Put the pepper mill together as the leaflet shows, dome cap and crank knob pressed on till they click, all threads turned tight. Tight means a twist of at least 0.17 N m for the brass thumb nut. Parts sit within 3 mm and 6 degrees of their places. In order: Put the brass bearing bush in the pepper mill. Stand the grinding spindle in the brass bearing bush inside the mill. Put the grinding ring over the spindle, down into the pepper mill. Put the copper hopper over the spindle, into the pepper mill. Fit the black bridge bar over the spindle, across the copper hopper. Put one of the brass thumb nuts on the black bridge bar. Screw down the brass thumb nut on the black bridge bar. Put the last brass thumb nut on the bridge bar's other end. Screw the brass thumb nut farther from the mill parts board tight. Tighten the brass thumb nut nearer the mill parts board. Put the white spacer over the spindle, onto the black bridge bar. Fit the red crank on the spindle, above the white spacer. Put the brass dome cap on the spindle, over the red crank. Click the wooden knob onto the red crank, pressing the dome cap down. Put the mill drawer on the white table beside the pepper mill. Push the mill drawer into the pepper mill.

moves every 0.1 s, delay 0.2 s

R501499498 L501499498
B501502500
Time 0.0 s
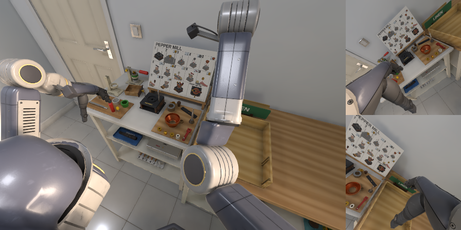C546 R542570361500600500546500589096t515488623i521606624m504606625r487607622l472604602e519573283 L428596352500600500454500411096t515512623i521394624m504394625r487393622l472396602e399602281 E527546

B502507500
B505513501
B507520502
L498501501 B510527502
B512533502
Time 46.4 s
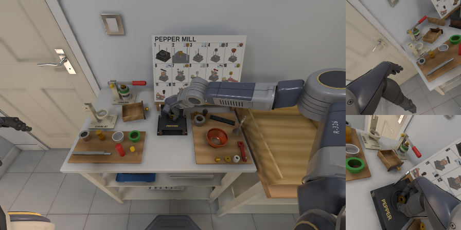C548 R500626361499600498442501581010t516529625i515563625m506545562r490543556l478542551e586551310 L381595307500600500499500400096t515512623i521394624m504394625r487393622l472396602e387601231 E500549

hold
Rt502514496
Rt501507498i501494498
Rt500499500i500501500
Rt500498500i500502500
Rt500497500i500502500
Rt500497500i500503500
Ri500502500m500500501r500499501l500500501
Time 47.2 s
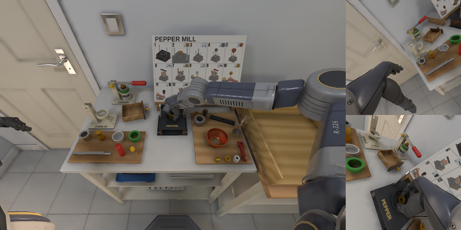C549 R500626361499600498442501581013t515527625i515565625m506545562r490543556l478542551e586551310 L381595306500600500499500400096t515512623i521394624m504394625r487393622l472396602e387601231 E500549

Rm500499505r500498504l500498504
hold
R501494499m500499504l501499502
R501484498r500500501l501500501
R504471498500500501500m500500502r500500502l501500502
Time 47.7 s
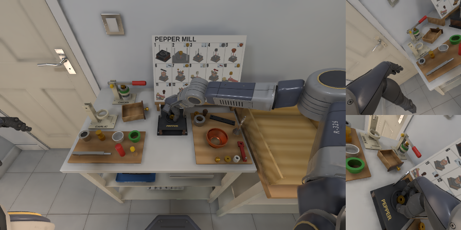C549 R500625361499600498442501581015t515525625i515567625m506544567r490541559l478540554e586551310 L381595306500600500499500400096t515512623i521394624m504394625r487393622l472396602e387601231 E500549

R508461498499500502500i500501500m500499503r500499504e510483492
R518457497498501503500m500500505r500499505e518481486
R530458495497502504500r500499503l500500502e527486480
R541465494497502505500m500500502r500500502e534493474
R548474493497501505500m500500502l500500502e536501471
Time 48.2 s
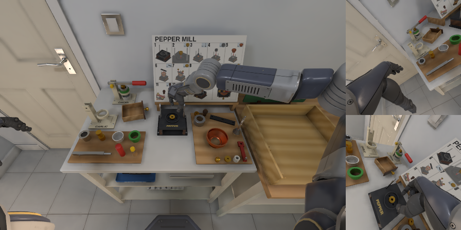C549 R508605359495600495443501582016t515525625i515569625m507543572r490540565l478540557e595542303 L381595306500600500499500400096t515512623i521394624m504394625r487393622l472396602e387601231 E500549

R552483493496501505500r500500501e537509468
R553489493496501505500e534513467
R554495492496502505500l501499501e530517467
R554499492496502505500e527518466
R555502492497501505500e523518466
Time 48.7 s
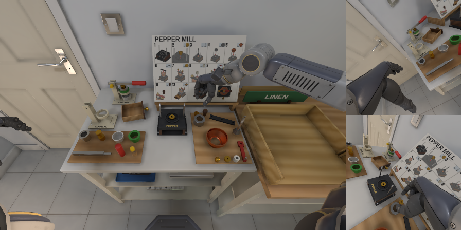C548 R535596355485598489445501584016t515525625i515569625m507543574r490540566l478540559e614547285 L381595307500600500499500400096t515512623i521394624m504394625r487393622l472396602e386601231 E500549

R555504492497501505500
R554508492496502505500
R553511492496502505500e511521475
R550513493497501504500e508519477
R545515494497501504500e505516483
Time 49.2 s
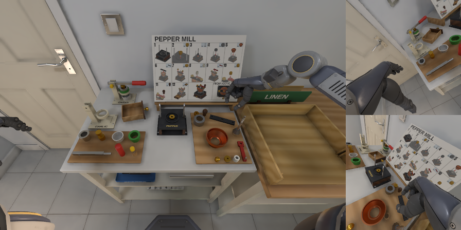C548 R564599351474595484448500585016t515525625i515569625m507543574r490540566l479539559e623559267 L381594307500600500499500400096t515512623i521394624m504394625r487393622l472396602e386601231 E500549

R533515495497502504500
R518514497498501503500
R507509498499500502500
hold
hold
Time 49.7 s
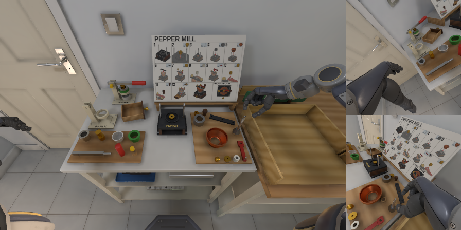C548 R579606349467592481449500586016t515525625i515569625m507543574r490540566l479539559e625566262 L381594307500600500499500400096t515512623i521394624m504394625r487393622l472396602e386601231 E500549

R500499499
hold
R499501499t500501500i500501500
R496508497t501511497i501492498m500500499r500500499l500500499
R492517495t500502500i500498500m499500500r500501500l500500501
R491523494t501512497i501489497m500500499r500500499l500500499
R491527494t499497501i499503501m500500501r500500501l500500501e499511497
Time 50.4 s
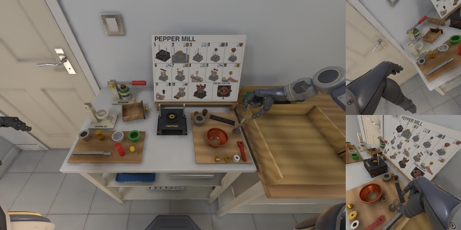C548 R578609348467592481450500586009t516530623i516565624m507543574r490540566l479539559e625568261 L381594307500600500499500400096t515512623i521394624m504394625r487393622l472396602e386601231 E500549

R494529495t499495501i499503501
R498528498
R500523499
R500516499t500499500
R500507499
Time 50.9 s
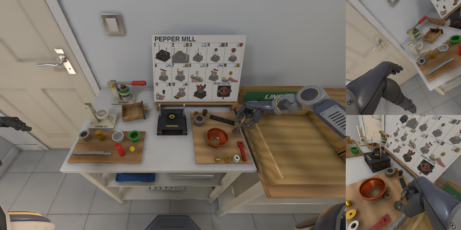C548 R575624347467592480450500586012t515527624i515566625m506543575r490540566l478539560e623576260 L381594307500600500499500400096t515512623i521394624m504394625r487393622l472396602e386601231 E500549

R500501499
hold
hold
Rt500505500i500496500
hold
Rt500505500i500496500
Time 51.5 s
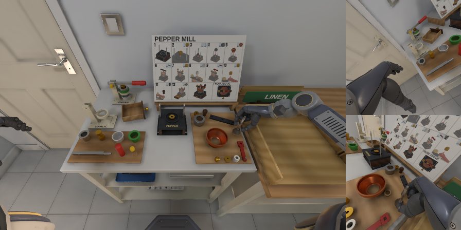C548 R575627347467592481450500586011t515528624i515565625m506543575r490540567l478539560e623577260 L381594307500600500499500400096t515512623i521394624m504394625r487393622l472396602e386601231 E500549

Rt500504500i500496500
Rt500504500i500496500
Rt500504500i501496500
Rt500504500i501495500
Rt500504500
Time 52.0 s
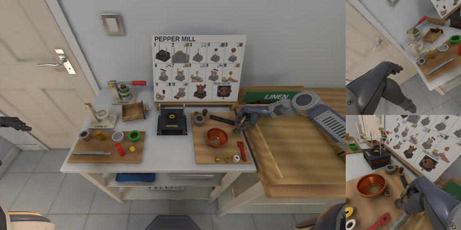C548 R574627347467592481450500586001t515535624i516559625m506543575r490540567l478539560e623577260 L381594307500600500499500400096t515512623i521394624m504394625r487393622l472396602e386601231 E500549

Rt500503499i500497499m500500499r500500499l501500499
Rt501507497i501493497m500500497r500500497l501500497
R500498499t501510496i501491496
R500491499t501509497m500500497r500500497l501500497
R500483500t501510497i501491497m500500497r500500497l501500497e502488502
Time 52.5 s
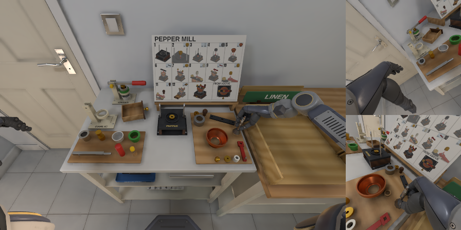C548 R574627346467592480450500586000t515536624i516557625m506543572r490540564l479539558e623577260 L381594307500600500499500400096t515512623i521394624m504394625r487393622l472396602e386601231 E500549

R498479500m500500497r500500497
R493478500m500500497r500500497l500500498
R482475502
R473471505500501500500m500500497r500501497l500500498
R466468507e497478520
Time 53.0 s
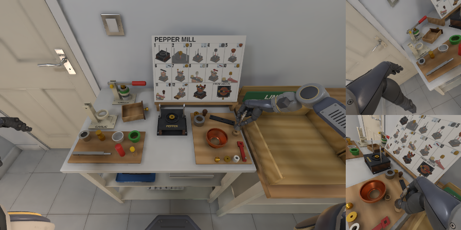C548 R571617347467592481450500586000t515537624i516557625m507544568r490540560l479539554e624571262 L381595307500600500499500400096t515512623i521394624m504394625r487393622l472396602e386601231 E500549

R461467507m500500497r500501498l500501498e495475523
R459468507e492475526
R459470508m500501498r500501499l500501499
R458472508499501500500
R457473508e484479529
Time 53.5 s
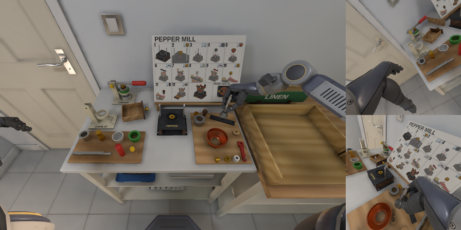C548 R550599352467593481450501587000t515537624i516557625m507544564r490541557l478540552e621558274 L381594307500600500499500400096t515512623i521394624m504394625r487393622l472396602e386601231 E500549

R456476508m500501499r499501499l500501499e481477529
R455478509e479479528
R453482509e475484530
R452488509500501501500e473486529
R452497509e471490528
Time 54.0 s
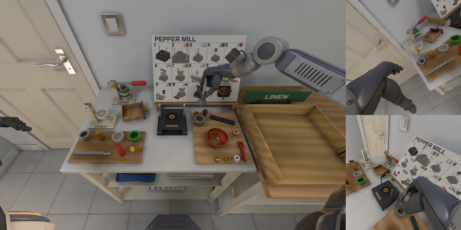C548 R525587358468592480451502587000t515537624i516557625m507546563r490542556l478542551e610547290 L381595307500600500499500400096t515512623i521394624m504394625r487393622l472396602e386601231 E500549

R455507509e470496527
R462521507
R471533505501501500500
R483540502
R493540501e494519507
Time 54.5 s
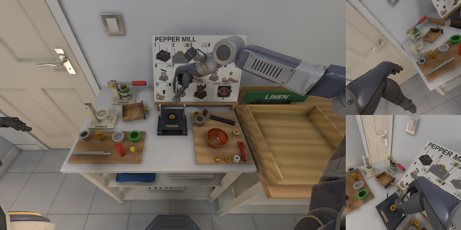C549 R502595362467592480452502588000t515537624i516557625m507546563r490542556l478542551e596547303 L381595306500600500499500400096t515512623i521394624m504394625r487393622l472396602e387601231 E500549

R499531500e498513503
R501519499
R501508498
hold
hold
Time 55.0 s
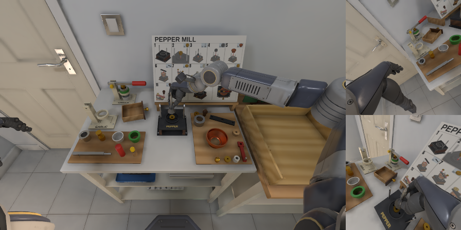C549 R500610363467592481452501588000t515537624i516557625m507546563r490542556l478542551e594554305 L381595306500600500499500400096t515512623i521394624m504394625r487393622l472396602e387601231 E500549

hold
hold
hold
R502499499
hold
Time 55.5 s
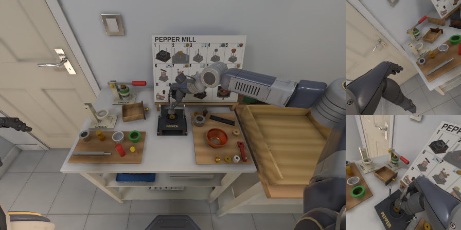C549 R500610363467592481452501588000t515537624i516557625m507546563r490542556l478542551e594554305 L381595306500600500499500400096t515512623i521394624m504394625r487393622l472396602e387601231 E500549

hold
hold
R501499498
R502500495501500501500
R503500494502500502500
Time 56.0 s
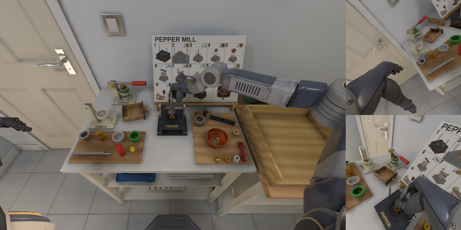C549 R500610363467592481452501588000t515537624i516557625m507546563r490542556l478542551e594554305 L381595306500600500499500400096t515512623i521394624m504394625r487393622l472396602e387601231 E500549

R503501493502500502500
R502502495
R501504497501499500500
R501504498t503509498r500501500
R501504498
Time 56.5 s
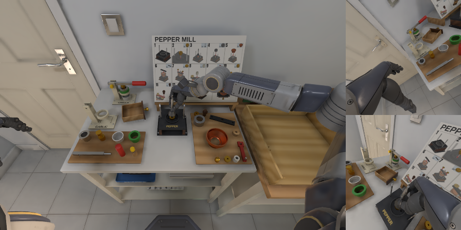C549 R501612361465592483452498588000t515537624i516557625m507546563r490542556l478542551e597555304 L381595306500600500499500400096t515512623i521394624m504394625r487393622l472396602e387601231 E500549

R501504499
R501505499
R501505499
R501505499t500509497
R501505499e500500500
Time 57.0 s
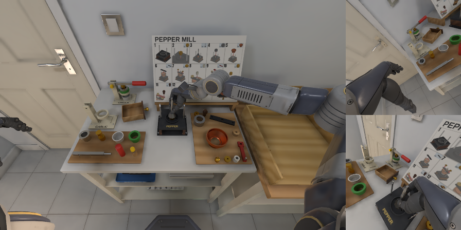C549 R501615361465592483452498587000t516537625i516557625m507546563r490543556l478542551e597557304 L381595306500600500499500400096t515512623i521394624m504394625r487393622l472396602e387601231 E500549

R501503499
hold
hold
R501500499t500505499i501495499
Rt500499500i500499500
Rt500498500i500501500
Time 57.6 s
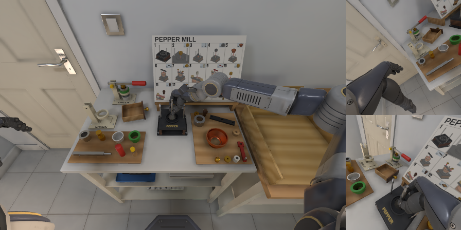C549 R501617361465592483452498588000t516537624i516558625m507546563r490543556l478542551e596557304 L381595306500600500499500400096t515512623i521394624m504394625r487393622l472396602e387601231 E500549

Rt500497500i500503500
Rt500497500i499504500
Rt500494500i499507500m500500502r500499502l500499501
Ri500505500m500498506r500500504l501498505
Ri500503500m500499504r500499504l500499504
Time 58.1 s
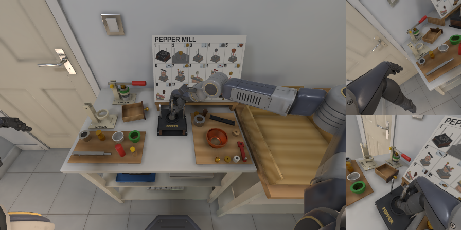C549 R501617361465592483452498588007t516532625i515562626m507546564r490543557l478541551e596557304 L381595307500600500499500400096t515512623i521394624m504394625r487393622l472396602e387601231 E500549

Rm500498505r500497504l501498504
Rm500499504r500498504l501499504
R501493499m500499504r500499505l501500504
R501483499
R501474499m499500502
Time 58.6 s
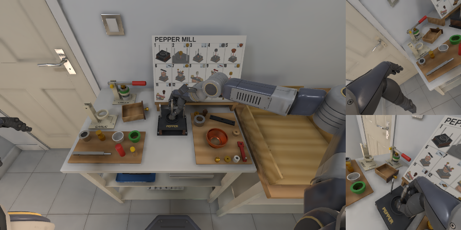C549 R501616361465592483452498587010t516529625i515565626m507543571r490540564l479539558e596557304 L381595306500600500499500400096t515512623i521394624m504394625r487393622l472396602e387601231 E500549

R501469498l500500501e501485498
R500466498m500501502e500482498
R500466499e498484499
R503472499e500489498
R508480499500497500500e503496497
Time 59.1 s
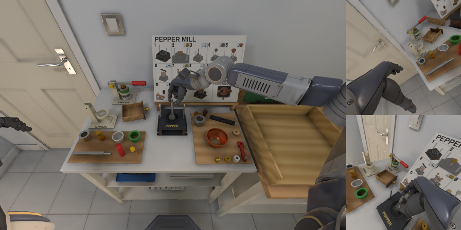C548 R501599361465592483452498588011t516529625i515565626m506543574r490540566l479539560e597548303 L381595307500600500499500400096t515512623i521394624m504394625r487393622l472396602e387601231 E500549

R518491500500495500500
R532504502499493500500
R542515502499491500500
R545523501499491500500e518529486
R544529501500491499500e514527487
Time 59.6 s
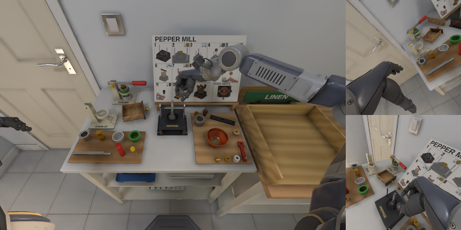C548 R513597361468592479443499582011t516529625i515565626m507544574r490540566l479539560e603554298 L381595307500600500499500400096t515512623i521394624m504394625r487393622l472396602e387601231 E500549

R541534501500491499500e510527489
R534538501500492499500
R527541501500493499500
R517537500500495499500
R508528499500497499500
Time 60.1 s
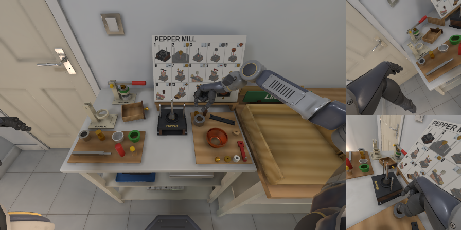C548 R533616362472592474431500572011t516529625i515565626m507544574r490540566l479539560e608570292 L381594307500600500499500400096t515512623i521394624m504394625r487393622l472396602e386601231 E500549

R503516499e497507501
R501506499e498500502
hold
hold
hold
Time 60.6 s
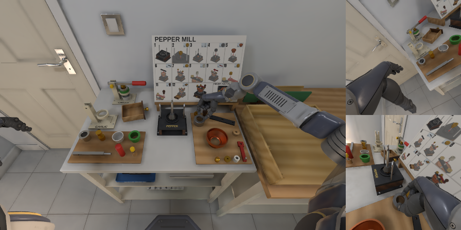C548 R536625362474593473429501570011t516529625i515565626m507544574r490540566l479539560e607574292 L381595307500600500499500400096t515512623i521394624m504394625r487393622l472396602e387601231 E500549

hold
hold
R499499499
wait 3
Rt499498500i500502500
Rt499490502i500512502m499501512
Rt499476502i501523502m498512533
Rt500467499i504532499m497540546
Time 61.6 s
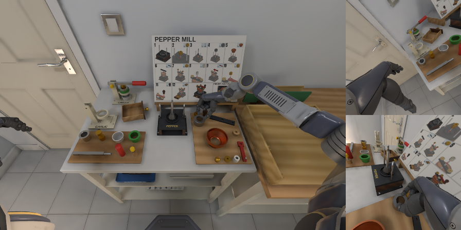C549 R535625362474593473429500570016t515525625i515570626m506543578r490540566l479539560e607574292 L381595307500600500499500400096t515512623i521394624m504394625r487393622l472396602e387601231 E500549

Rt501471496i508527496m500559535
Rm502544515
Rt500492498m502525501
Ri501502500
Rm500505500
